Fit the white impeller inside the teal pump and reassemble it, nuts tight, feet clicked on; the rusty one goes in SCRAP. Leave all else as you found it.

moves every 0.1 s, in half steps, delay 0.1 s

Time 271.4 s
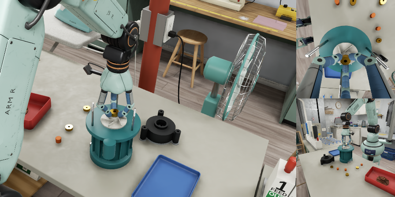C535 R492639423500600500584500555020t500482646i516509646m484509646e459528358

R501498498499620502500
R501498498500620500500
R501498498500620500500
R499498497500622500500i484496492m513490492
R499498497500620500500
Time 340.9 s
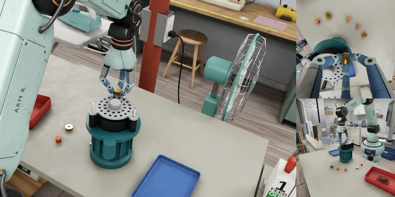C535 R493630440500600500595500530020t500482646i515510647m485510647e461533366

R498500499502620501500
R496500499500620500500
R496500499500618500500
R497500501500620500500i487492493m511487492
R497500501501620503500
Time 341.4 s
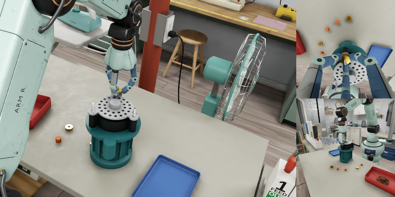C535 R493630439500600500561500420020t500481646i515509647m486510646e461533366

R497500501501618503500
R497500501500610500500
R497500501500570500500
R499500502500526500500
R499500502
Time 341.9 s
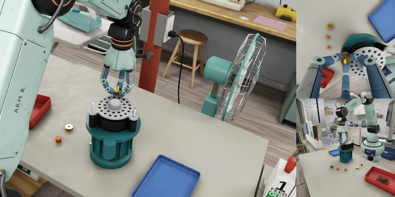C535 R493630439500600500479500402020t500481646i515509646m485509646e461533366

hold
R499500502500498500500t500508497i491494496m509491495
R499500502500486500500t500503499i497498499m503497499
R499500502500468500500t500499500i501501500m499500500
R499500502500432500500t500497500i503501500m497501500
R497500501500400500500t500497499m498501499
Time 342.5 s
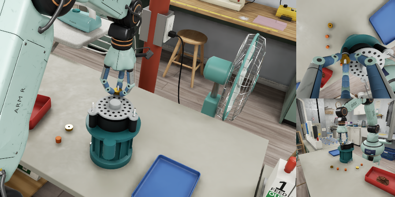C535 R493630439500600500489500401022t500480647i516510647m484509647e461533366

R498500499500386500500t500498500
R501500498500382500500t500499500
R502500501501380498500t500501500
R500500500501382498500t500501500i500500499
R500500500498382499500i501501499m498501500
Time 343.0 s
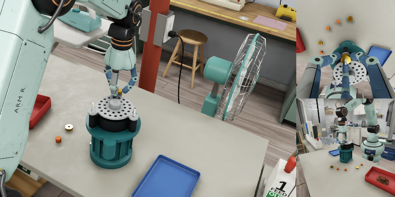C535 R493630439500600500572500431027t500477646i519511647m482510646e461533366

R500500500498382499500i501501500
R500500500500380500500t500499500
R500500500500382500500
R500500500500382500500
R500500500500380500500
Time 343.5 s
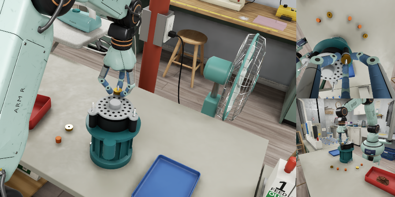C535 R493630439500600500590500544029t500477646i520512647m480511646e460533366

R500500500501382498500
R500500500499380497500
R500500500498380499500
R500500500498380499500
R500500500500382500500
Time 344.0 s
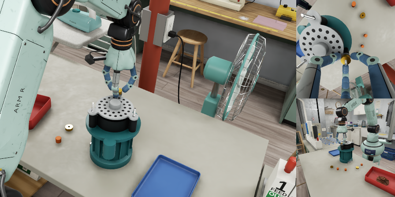C535 R493630439500600500500500600030t500477646i520512647m480511646e461533366

R500500500500382500500
R500500500501382498500
R500500500501382498500
R500500500498382499500
R500500500498380499500
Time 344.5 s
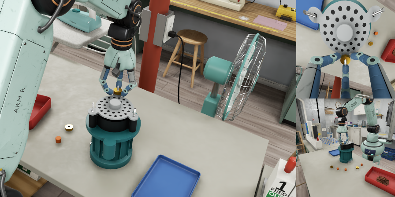C535 R493630439500600500416500555030t500477646i520512647m480511646e460533366

R500500500501382498500
R500500500501382498500
R500500500500382500500
R500500500500390500500
R500500500500430500500
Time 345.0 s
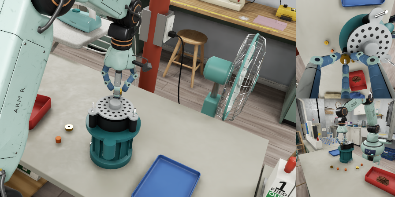C535 R493630439500600500419500441030t500477646i520512647m480511646e461533366

R500500500500474500500
hold
hold
R500500500500502500500t500504500i496497500m503498500
R500500500500506500500
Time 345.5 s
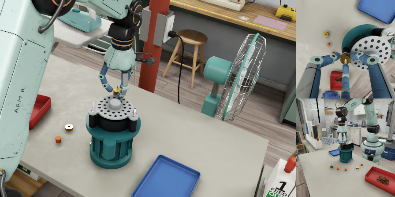C535 R493630439500600500442500419030t500477646i520512647m480511646e461533366

R500500500500510500500t500504501i496497500m503498501
R500500500500518500500t500499500i495497500m503498501
R500500500500556500500i500500499m504498500
R500500500500598500500t500505498i496498498m503498498
R499502502500616500500t500509497i490496495m508495495
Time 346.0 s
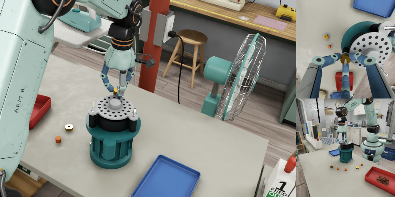C535 R493630439500600500432500427024t500479647i517509648m483510647e461533366

R499500502500618500500t500512496i485493493m512491493
R500500500500620500500t500512495i485492492m513490492
R500500500502622501500m512490493
R500500500501620503500
R502500501501620503500i487492493
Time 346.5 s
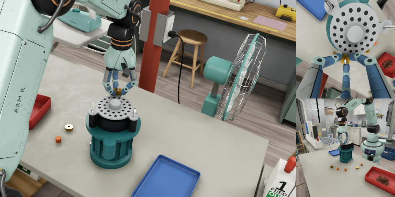C535 R493630439501600500403501526020t500481646i515509646m485511646e460533366

R502500501499618502500
R500500500500618500500
R501500498500620500500
R501498498502622501500
R501500498501620503500
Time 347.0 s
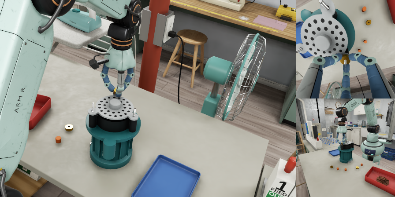C535 R493630440500600500481500598020t500482646i515509646m485511646e460533366

R501500498501620503500
R501498498499620502500
R499498497500618500500
R499500497500620500500
R499500497500622500500
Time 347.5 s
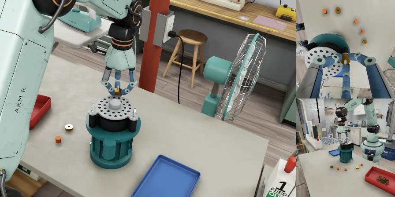C535 R493630440500600500586500552020t500482646i516509646m486511646e461533366

R498498499502620501500i486492492m510488493
R498498499502620501500
R498498499501620503500i485494492
R498498499499620502500i484495492m508487494
R500498500500622500500
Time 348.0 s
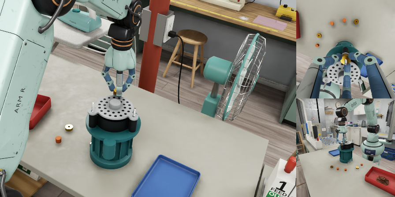C535 R493630439500600500589500455020t500482646i517507646m487512646e461533366

R500498500500616500500i482497492m505484494
R500498500500588500500
R498498499500558500500t500512495i483501494m504481494
R496500499500542500500i482504494m506483494
R498500499500540500500
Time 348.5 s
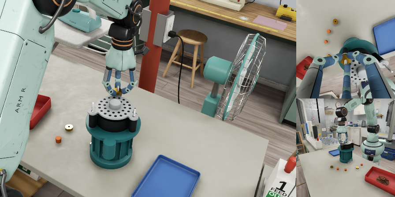C535 R493630440500600500511500401019t500482646i517502645m487513646e461533366

R501500498500488500500i480507493m506482493
hold
hold
hold
hold
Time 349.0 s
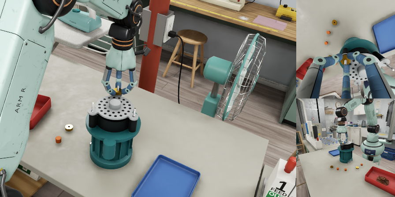C535 R493630440500600500509500400019t500483646i516503646m484512647e461533366

Rt500506497i491499496m506490496
Rt500501500i498501500m501498500
Rt500498500i501501500m498501500
R498500499t500497500i503503500m496502500
Rt500493500i506507500m492503500
Rt500492500i507509500m494501500
Rt500495500i504508500
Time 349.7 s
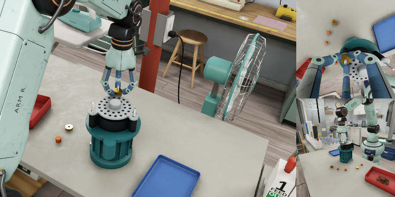C535 R493630440500600500509500400028t500478647i520505646m481514647e461533366

Ri501505501
Rm499499500
R500498500
R500496500500498500500i499500500
R500490500500490500500
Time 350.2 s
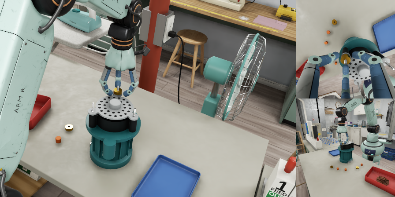C535 R493630440500600500509500400038t500473647i524513647m477514647e461533366

R500480500500480500500
R498464499500464500500
R491456501500452500500
R473462503500442500500
R455478508500436500500
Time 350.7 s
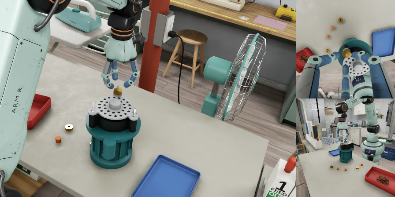C535 R491622440500600500539500408038t500473647i523513647m477513647e459531364

R442490509500434500500
R433498510498436499500
R431500510498436499500
R433500510500436500500
R435504509502436501500
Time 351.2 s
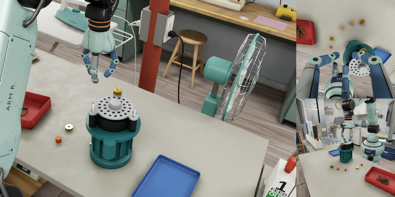C535 R475620442501600500585499447038t500473647i523513647m477513647e454530363

R438508508500436500500
R444514508500434500500
R452522509499436502500
R459528507499436502500
R465534505500436500500
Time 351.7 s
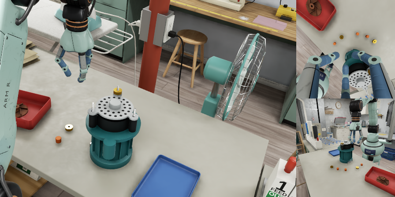C535 R460624445500600500600500505038t500473647i523513647m477513647e450530364

R471540503500436500500
R478546503500436500500
R486554504500436500500
R490560503500434500500
R496566501500434500500
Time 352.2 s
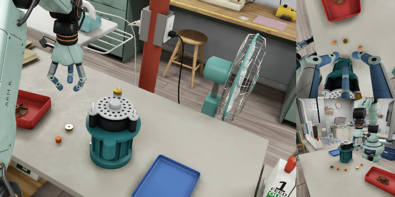C535 R454635446500600500583500556038t500473647i523513647m477513647e448533368

R498568499500436500500
R500568500500436500500
R500570500500436500500
R502570501500436500500
R500566500502438501500
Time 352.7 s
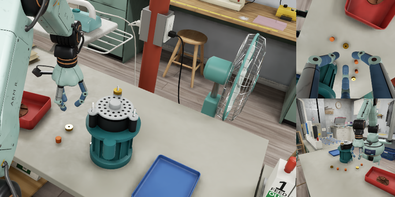C535 R453653446500600499535501594038t500473647i523513647m477513647e448539376

R500560500502442501500
R500550500501452498500
R500536500501466498500
R500520500500480500500
R500508500
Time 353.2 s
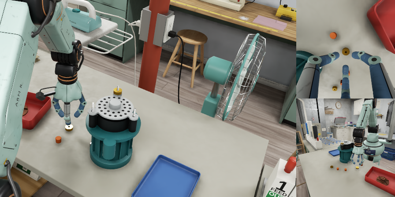C535 R453668446500600500488500599038t500473647i523513647m477513647e448545383

hold
hold
R500510500t500502499i497499499m503499499
R499522502t500505498i493496497m507496497
R499536502t500502500i497498499m503498499
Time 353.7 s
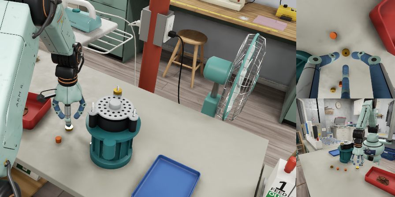C535 R453671446500600500485500599035t500474646i522513646m478513646e449546384

R497544501t500505499i494496498m506496498
R498540499t500498502i503502502m497502502
R500526500t500498501
R500512500t500497501
R500504500
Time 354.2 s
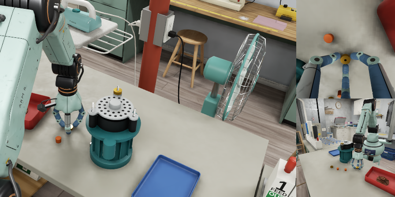C535 R453680446500600500485500599032t500475647i521512647m479512646e449551388

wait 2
Rt500505500i495497500m505497500
hold
Rt500505500i495497500m505497500
Rt500505500i495497500m505497500
Rt500503500i495497500m501499500
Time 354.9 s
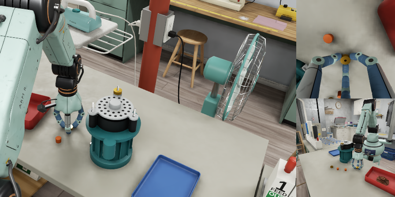C535 R453680446500600500485500599024t500479647i517510647m482510647e449552389

Rt500503499i496498498m504497498
Rt500506497i492495495m509495495
Rt500509495i488493493m513493493
R500498500i489493494
R500486500m511494494
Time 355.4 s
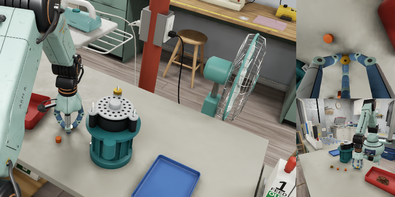C535 R453680446500600500485500599021t500481646i516509647m484509646e449552389

R500470500
R500442500
R500416500
R501400498
R500392500500498500500
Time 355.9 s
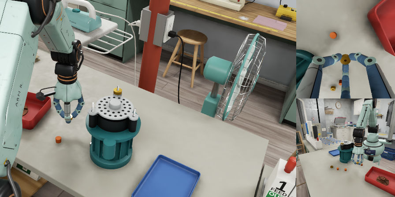C535 R453668446500600500485500599021t500481646i516509647m484509646e448545383

R500392500500494500500
R500398500498484499500
R500414500498464499500
R500428500500444500500
R501436498500434500500
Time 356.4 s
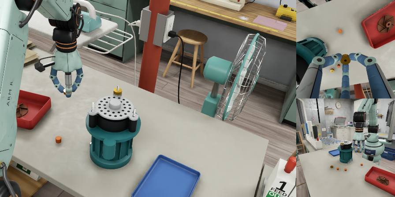C535 R453639446500600500466500594021t500481646i516509647m484509646e448534371

R503438499498432499500
R506444494498430499500
R511454487500432500500
R516462478501432498500
R521470471501430498500
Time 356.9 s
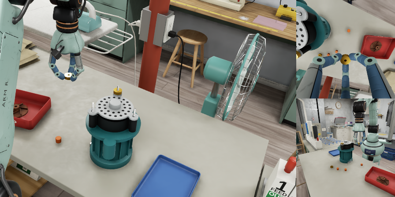C535 R455624444500600500417500555021t500481646i516509647m484509646e448530364

R527480465498430499500
R533488459498432499500
R537494454500432500500
R539498450500432500500
R539500448501430498500
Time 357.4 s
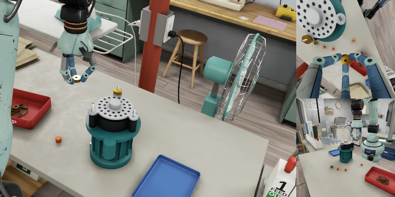C535 R463620433499600500400499494021t500481646i516509647m484509646e449525354

R539500448499432497500
R541500449499432497500
R541500451498432499500
R537500454498436499500
R531502460501444498500
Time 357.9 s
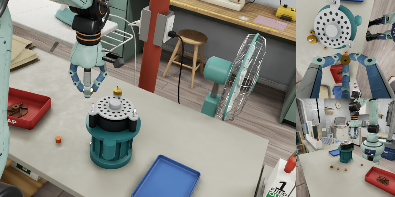C535 R472620420500600500420500440021t500481646i516509647m484509646e449521344

R519508475501458498500i488494494m510494496
R508510490498474499500
R503508499498488499500
hold
hold
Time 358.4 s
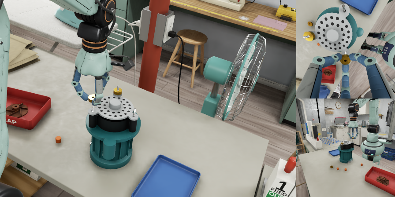C535 R477622415500600500444500417021t500481646i515509647m484509647e449520342

hold
R498500499
R498502499i490493494m512494494
R500504500
R500504500
R500506500
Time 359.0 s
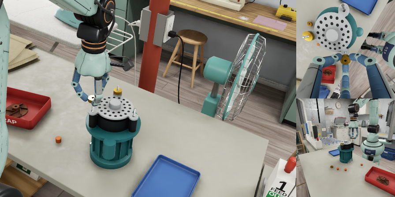C535 R477622414500600500444500417021t500481646i515509646m484509647e449520342

R500508500
R500510500
R500510500500498500500
R500510500
R500510500
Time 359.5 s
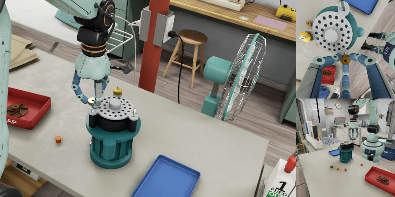C535 R477624414500600500444500417021t500481646i516509646m484509647e450520343

R500510500
R500510500
R500510500
R500510500
R500510500
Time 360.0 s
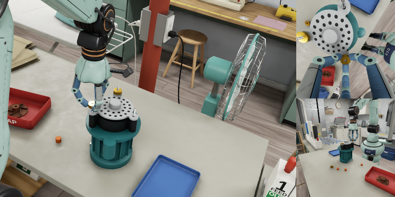C535 R477627414500600500444500417021t500481646i516509646m484509647e450521344

R500510500
R500510500
R500510500
hold
R500498500
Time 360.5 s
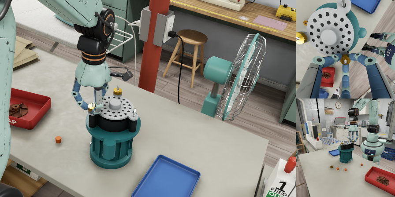C535 R477630414500600500444500417020t500481646i516509646m484509646e450521345

hold
R500500500
hold
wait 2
R500500500500522500500t500510496i488493494
R500500500500550500500i487492493m513493493
